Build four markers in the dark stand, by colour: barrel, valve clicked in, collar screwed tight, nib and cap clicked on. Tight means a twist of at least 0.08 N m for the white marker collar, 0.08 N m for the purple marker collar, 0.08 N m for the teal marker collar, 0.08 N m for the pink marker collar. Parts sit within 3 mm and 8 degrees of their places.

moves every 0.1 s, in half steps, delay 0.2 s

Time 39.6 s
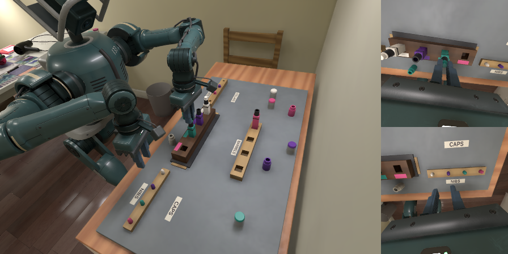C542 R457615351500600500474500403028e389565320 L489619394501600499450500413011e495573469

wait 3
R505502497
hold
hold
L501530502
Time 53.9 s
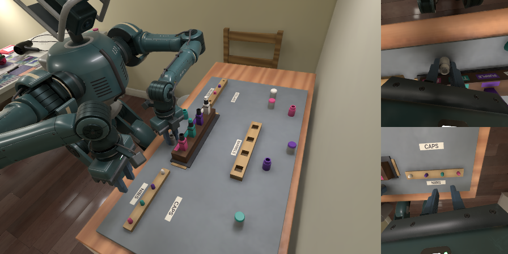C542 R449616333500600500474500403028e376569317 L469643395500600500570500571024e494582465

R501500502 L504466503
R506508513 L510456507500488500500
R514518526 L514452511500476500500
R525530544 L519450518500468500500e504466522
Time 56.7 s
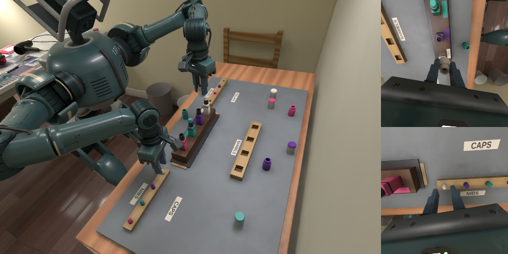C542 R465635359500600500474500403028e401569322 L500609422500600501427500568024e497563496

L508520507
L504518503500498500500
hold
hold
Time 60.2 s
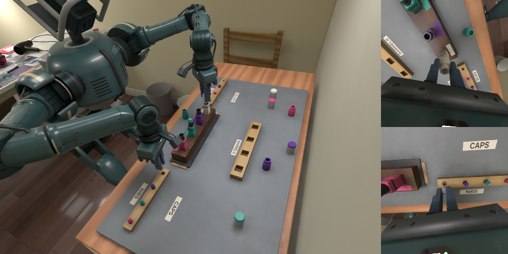C542 R465632360500600500474500403010e400569322 L503619424500600500472500596024e499569499

L500506500501612502500
L500506500501612502500e503514501
L500506500501612502500
L500506500501612502500e502510499
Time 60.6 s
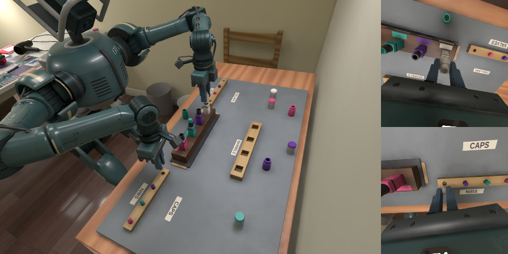C542 R465632360500600500474500403010e400569322 L503619424500600500559499581024e500572499

L500506500501614502500
L500506500499614503500
L500506500499612503500e502510504
L500506500500612500500
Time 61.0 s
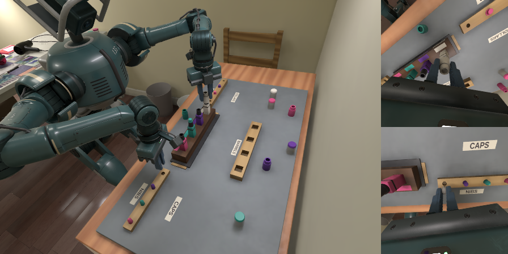C542 R465632360500600500474500403010e400569322 L503619424500600501599500513024e500575499

L498506501500612500500
L500506500501614502500e502512499
L500506500501612502500
L500506500501612502500
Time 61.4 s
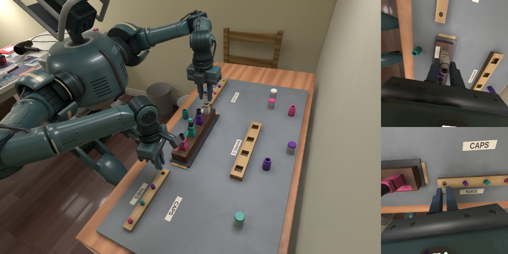C542 R465632360500600500474500403010e400569322 L503619424501600500578500437024e500576499

L500506500501612502500e501508502
L500506500501612502500
L498506501500612500500
L498506501500612500500e501508502
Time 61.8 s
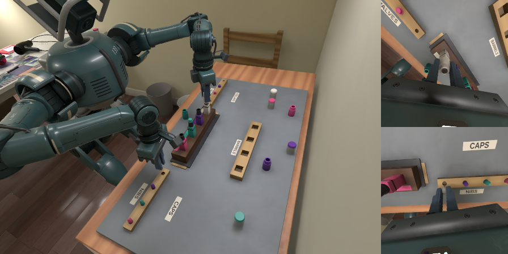C542 R465632360500600500474500403010e400569322 L503619424500600500508500400024e500578498

L501506502501612502500
L501504502501612502500
L500504500501606502500e500502500
L500504500500568500500
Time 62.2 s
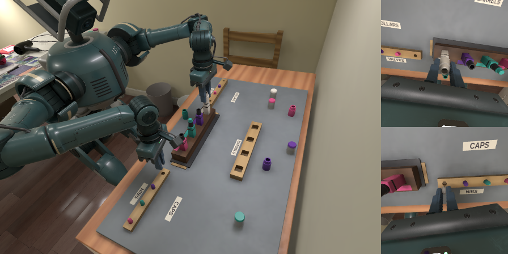C542 R465632360500600500474500403010e400569322 L503620424500600500433500426024e501580498

hold
hold
hold
L500504500502500499511
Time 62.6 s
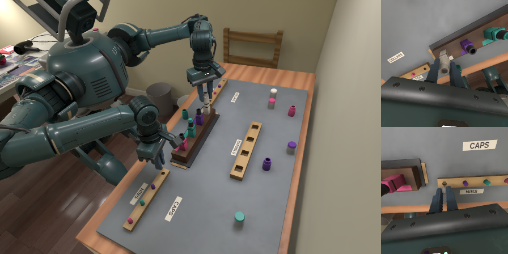C542 R465632360500600500474500403010e400569322 L503620424500600500409500458024e501579498

hold
hold
hold
L500500500500476500500
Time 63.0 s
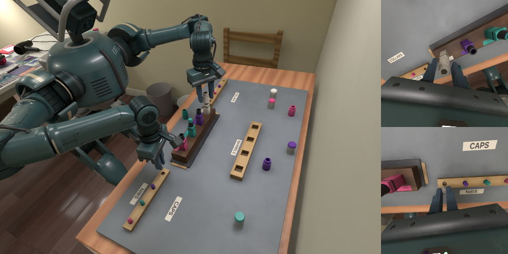C542 R465632360500600500474500403010e400569322 L503620424501600501409501458035e501579498

L500500500500432500500
L500500500500400500500
L500500500500390500500
L500500500500386500500e499490503
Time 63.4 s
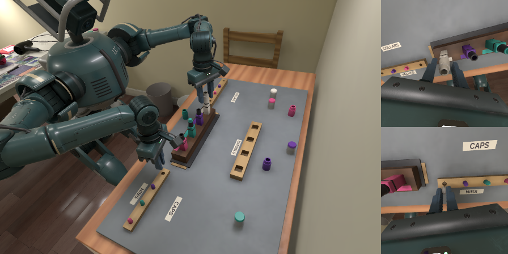C542 R465632360500600500474500403010e400569322 L503620424500600501435501424035e501579498

L500500500499386498500
L500498500499386498500
L500500500500386500500
L500500500500386500500e498488501
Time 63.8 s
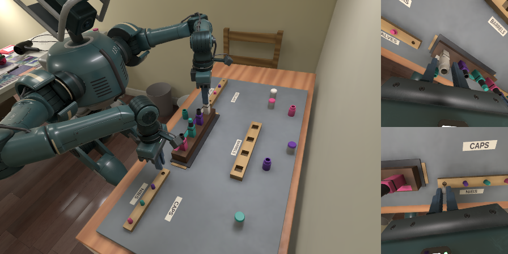C542 R465632360500600500474500403010e400569322 L503620424501600500511500401035e500578498

L500500500500388500500
L500500500502386499500
L501500502500386500500
L500500500500388500500e498488501
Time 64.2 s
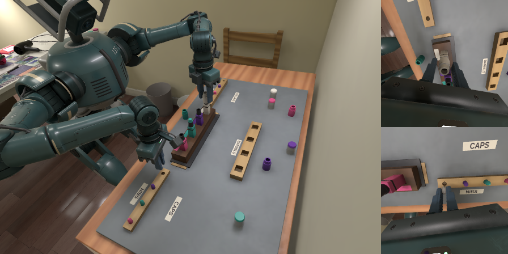C542 R465632360500600500474500403010e400569322 L503620424500600500581500442035e500576499

L500500500500386500500
L500500500502386499500
L500500500502386499500
L500500500499386498500e497486504
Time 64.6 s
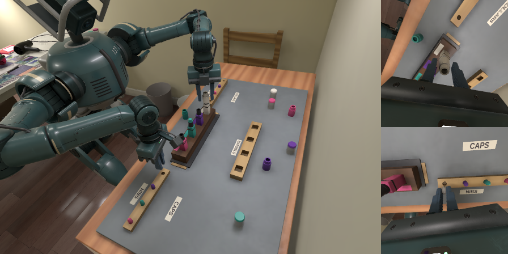C542 R465632360500600500474500403010e400569322 L503620424500600501598500520035e500574499

L500500500499386498500
L500500500500388500500
L500502500500388500500
L500500500500386500500e496484502
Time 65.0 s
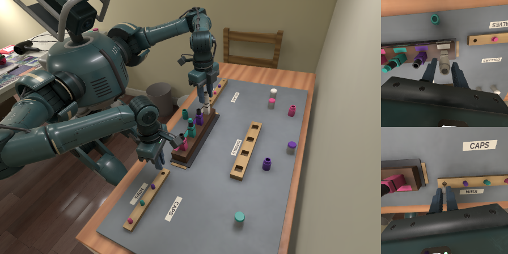C542 R465632360500600500474500403010e400569322 L503620424500600500560499580035e499572499

L500500500500386500500
L500500500499386498500
L500500500500388500500
L500500500500388500500e496486502
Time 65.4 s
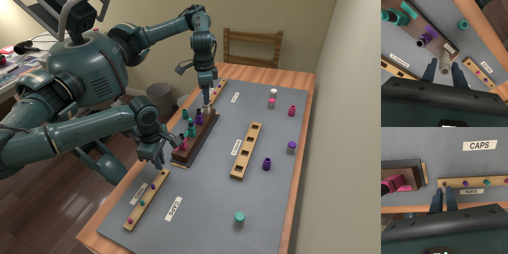C542 R465632360500600500474500403010e400569322 L503620424500600500481500598035e499570499

L500500500502388499500
L500500500502412499500
L500500500499456498500
hold
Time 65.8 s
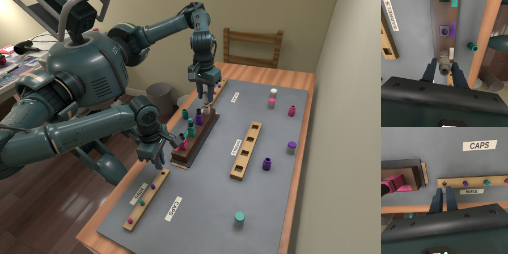C542 R465632360500600500474500403010e400569322 L503620424500600501413499550035e498567499

hold
L500500500500500500478
hold
hold
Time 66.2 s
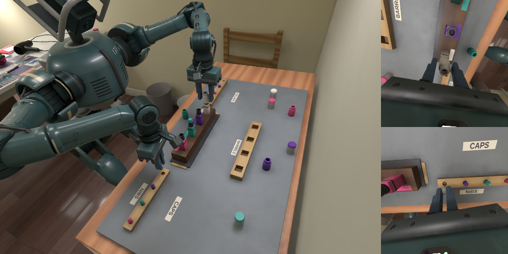C542 R465632360500600500474500403010e400569322 L503620424501600500411500545033e498567499

hold
hold
hold
L500500500500526500500
L500500500501570502500
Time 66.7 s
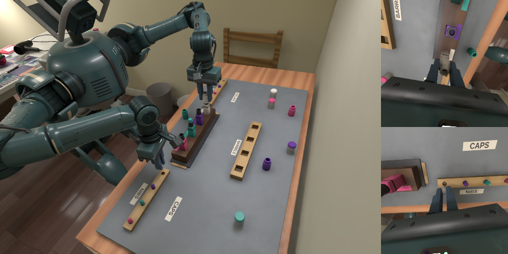C542 R465632360500600500474500403010e400569322 L503620424501600500411500545024e498567499

L500500500501602502500e502506499
L500500500501612502500
L500500500500614500500
L500500500500614500500
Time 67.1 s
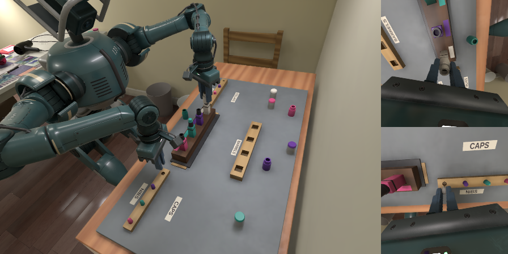C542 R465632360500600500474500403010e400569322 L503620424500600500455500589024e499569499

L500500500501614502500e503512501
L500500500501614502500
L500500500501616502500
L498500501500614500500e502508499
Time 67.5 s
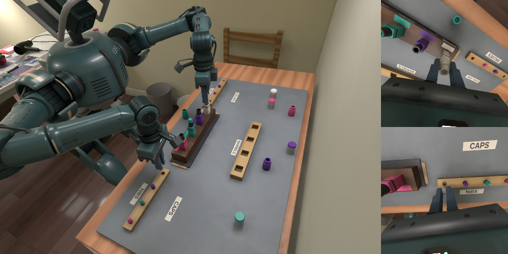C542 R465632360500600500474500403010e400569322 L503620424500600500536500593024e499572499

L498500501500614500500
L500500500501614502500
L500500500501614502500e501506497
L500500500501614502500
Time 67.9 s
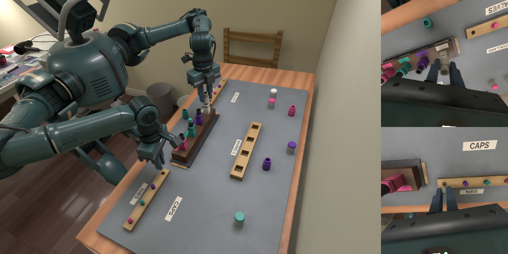C542 R465632360500600500474500403010e400569322 L503620424501600500593499536024e500574499

L498500501500614500500
L500500500501614502500
L501500502501612502500e501506497
L501500502501616502500
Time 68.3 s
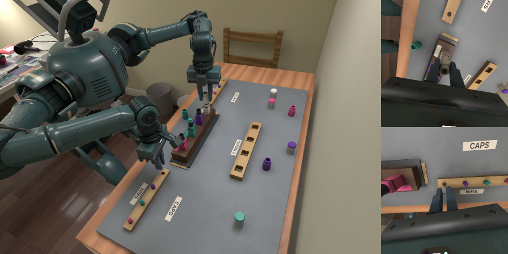C542 R465632360500600500474500403010e400569322 L503620424500600500590500456024e500576499

L498500501500616500500
L500500500500616500500e501506497
L500500500500614500500
L500500500501614502500
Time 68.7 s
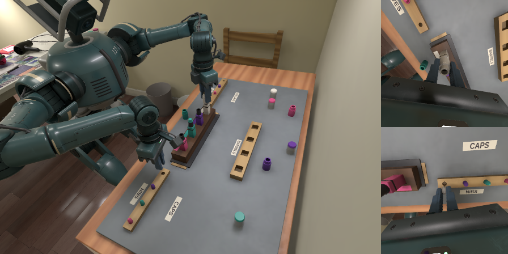C542 R465632360500600500474500403010e400569322 L503620424500600500527500404024e500578498

L500500500500614500500e500502500
L500500500500614500500
L501500502500614500500
L500500500500616500500
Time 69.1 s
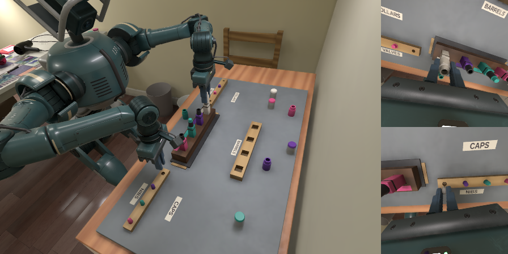C542 R465632360500600500474500403010e400569322 L503620424500600500447500415024e501579498

L500500500500590500500
L500500500500544500500e500498500
L500500500500512500500
hold
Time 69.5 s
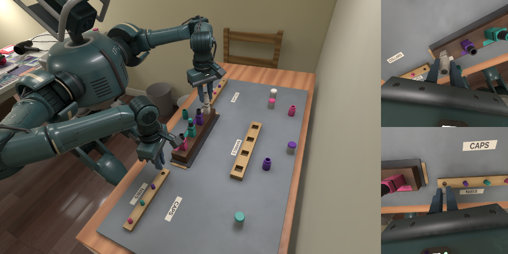C542 R465632360500600500474500403010e400569322 L503620424500600500408500461024e501580498

hold
L500500500500500500511
hold
hold
hold
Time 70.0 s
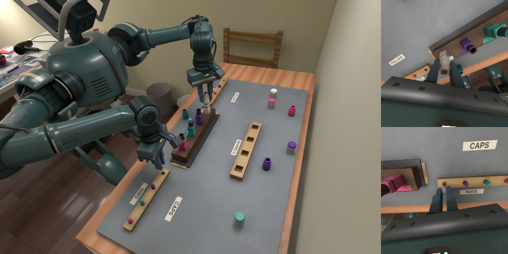C542 R465632360500600500474500403010e400569322 L503620424500600500407500462031e501580498

L500500500500476500500
L500500500500436500500
L500500500500406500500
L500500500502396499500e499492503
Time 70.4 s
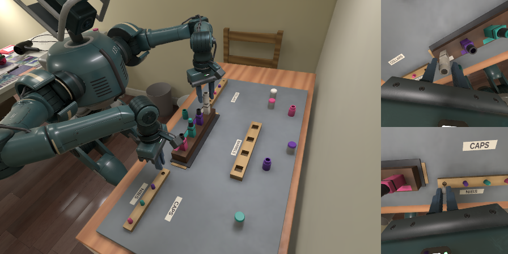C542 R465632360500600500474500403010e400569322 L503620424500600500413500451035e501580498

L500500500502392499500
L500500500500394500500
L500500500500394500500e499492503
L500500500500394500500
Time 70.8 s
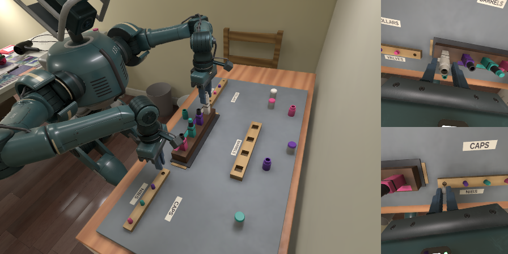C542 R465632360500600500474500403010e400569322 L503620424500600501471501404035e501579498

L500498500501394497500
L500500500501394497500e498490501
L500500500500396500500
L500500500500396500500
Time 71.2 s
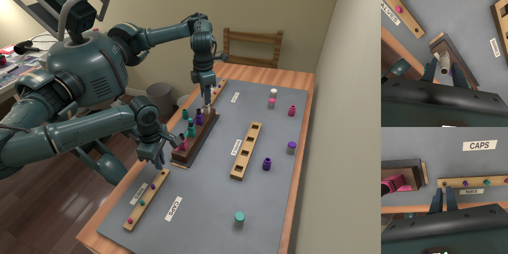C542 R465632360500600500474500403010e400569322 L503620424500600500538500407035e500578498

L501500502500394500500e499492503
L500500500500392500500
L500500500500394500500
L500500500500396500500e498488501
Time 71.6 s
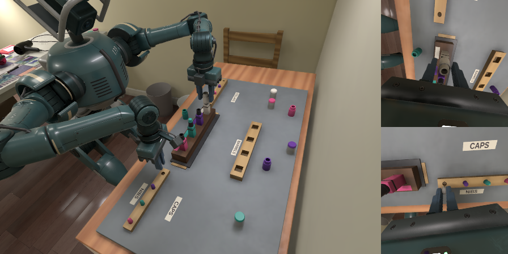C542 R465632360500600500474500403010e400569322 L503620424500600500595500469035e500575499

L500500500500394500500
L500500500501394497500
L500500500502394499500
L500500500500394500500e497488504
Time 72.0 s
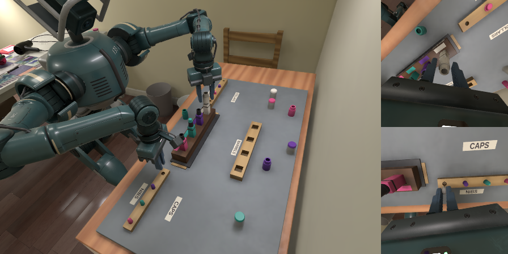C542 R465632360500600500474500403010e400569322 L503620424500600500590500544035e500574499

L500500500500396500500
L500500500499394498500
L500500500499394498500
L500500500500392500500e496484502
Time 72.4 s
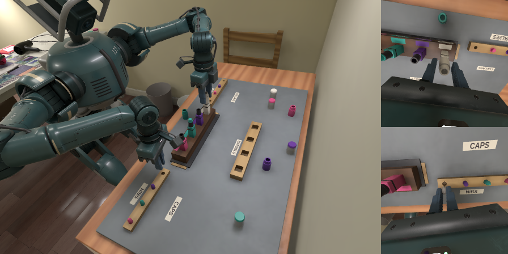C542 R465632360500600500474500403010e400569322 L503620424500600500534500594035e499572499

L500500500500394500500
L500498500500394500500
L500500500500394500500
L500500500500394500500
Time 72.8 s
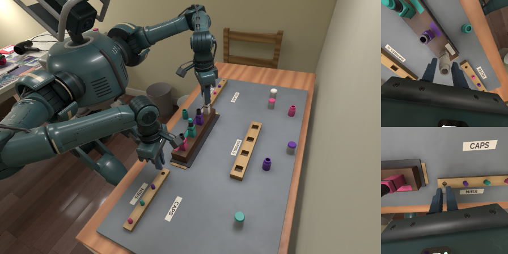C542 R465632360500600500474500403010e400569322 L503620424500600500458500591035e499569499

L500500500500416500500e496486502
L500500500500458500500
hold
hold
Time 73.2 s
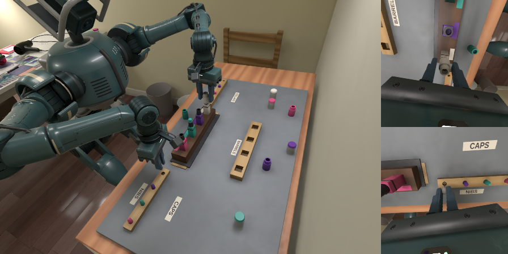C542 R465632360500600500474500403010e400569322 L503620424500600500413500549035e498568499

L500500500500502500478
hold
hold
hold
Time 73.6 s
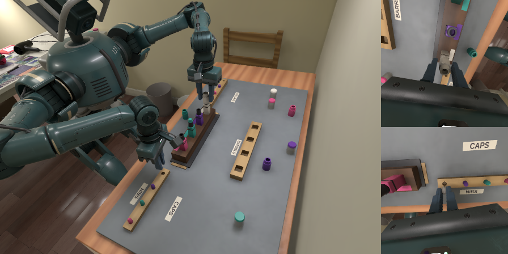C542 R465632360500600500474500403010e400569322 L503620424500600500410500545029e498567499

L500500500500524500500
L500500500500568500500
L500500500500602500500
L500500500500612500500e503510496
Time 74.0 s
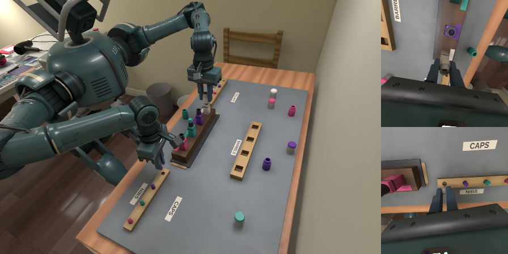C542 R465632360500600500474500403010e400569322 L503620424500600500417500556023e499568499

L500500500500614500500
L500500500500614500500
L500502500501614502500e502510499
L500500500501616502500
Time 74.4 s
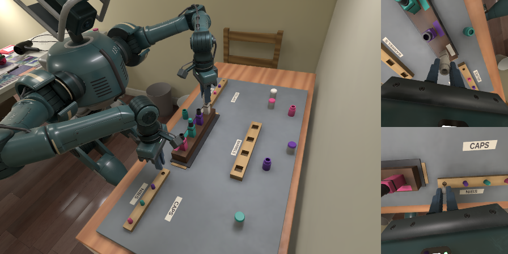C542 R465632360500600500474500403010e400569322 L503620424500600500484500599023e499571499

L500500500500614500500
L498502501500614500500
L498502501501614502500e502508499
L500500500501614502500
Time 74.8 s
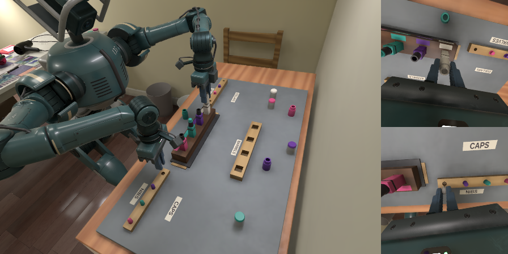C542 R465632360500600500474500403010e400569322 L503620424501600500563499578023e500574499

L500500500501614502500
L500500500501614502500e501506497
L498500501501614502500
L498502501501616502500
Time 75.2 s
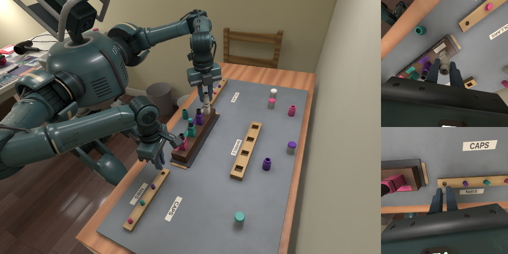C542 R465632360500600500474500403010e400569322 L503620424500600500600500506023e500575499

L498502501501616502500
L500502500501614502500e501506497
L500502500501614502500
L501502502500614500500
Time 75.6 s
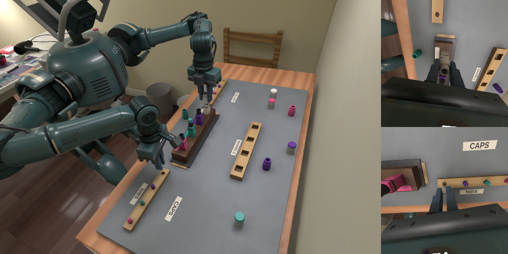C542 R465632360500600500474500403010e400569322 L503621424500600500571500430023e500577499

L499502503500614500500e501508502
L501502502501614502500
L500502500501616502500
L500502500500614500500e500502500
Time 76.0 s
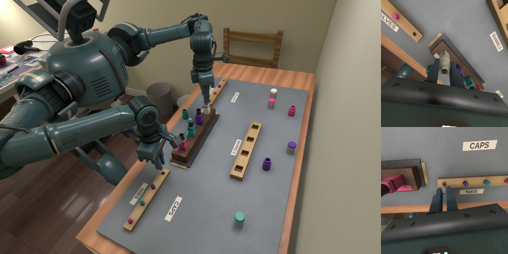C542 R465632360500600500474500403010e400569322 L503621424500600500507500400023e500578499

L500502500500614500500
L500502500500614500500
L500502500500590500500
L500502500500544500500
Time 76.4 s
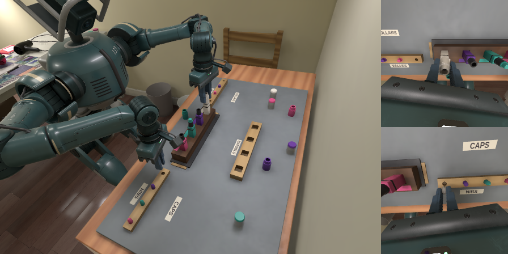C542 R465632360500600500474500403010e400569322 L503621424500600500423500436023e501580498

hold
L500500500500502500500
hold
hold
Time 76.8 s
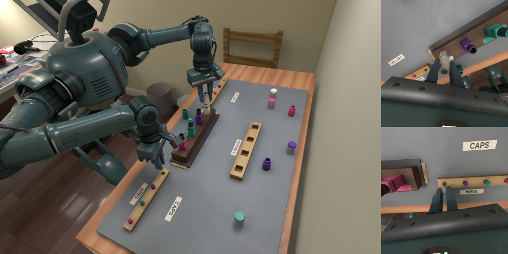C542 R465632360500600500474500403010e400569322 L503621424500600500408500462023e501581498

L500500500502498499511
hold
L500500500500500500500
hold
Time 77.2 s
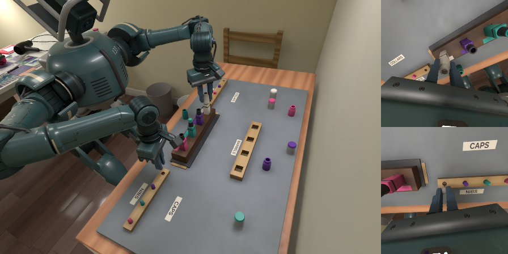C542 R465632360500600500474500403010e400569322 L503621424500600501408501462031e501580498

L500500500500476500500
L500500500500432500500e499492503
L500500500500400500500
L500500500500388500500
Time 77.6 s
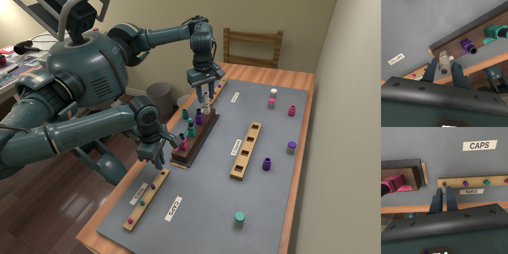C542 R465632360500600500474500403010e400569322 L503621424500600501413500450034e501580498

L500500500500388500500e499490503
L500500500501386497500
L500498500501388497500
L500500500500388500500
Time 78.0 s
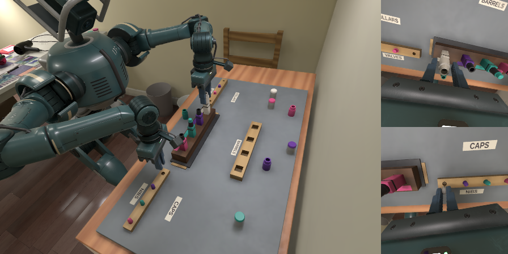C542 R465632360500600500474500403010e400569322 L503621424500600500475500403034e500578498

L500500500500388500500e499494503
L500500500500386500500
L500500500500388500500
L500500500500388500500e498488501
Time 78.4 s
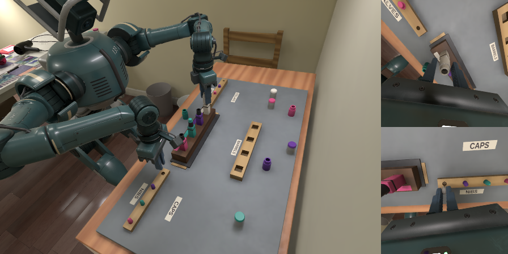C542 R465632360500600500474500403010e400569322 L503621424500600500554500416034e500577499

L500500500502386499500
L500500500501388497500
L500500500499388498500
L500500500500386500500e498488501
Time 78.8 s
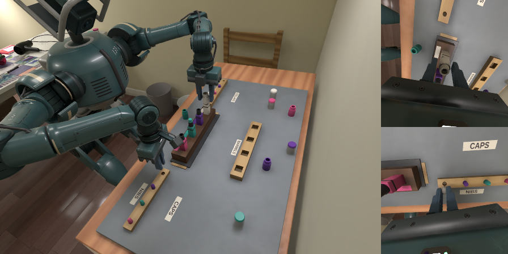C542 R465632360500600500474500403010e400569322 L503621424500600501598500483034e500575499

L500500500500388500500
L500500500500388500500
L500500500500388500500
L500500500500388500500e496484502
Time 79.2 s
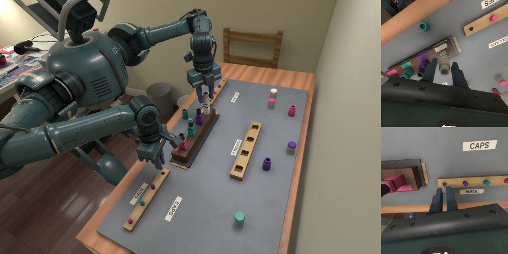C542 R465632360500600500474500403010e400569322 L503621424500600501580499560034e500573499

L500500500499388498500
L500500500501388497500
L500500500500388500500
L500500500500388500500
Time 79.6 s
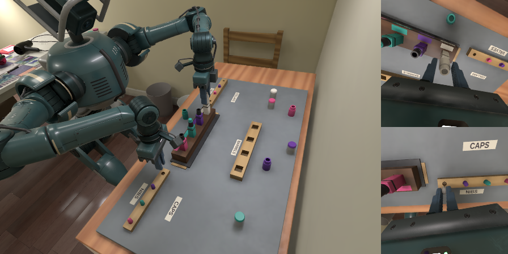C542 R465632360500600500474500403010e400569322 L503621424501600500510500599034e499571499

L501500502500412500500e497488504
L500500500500456500500
L500500500500488500500
hold
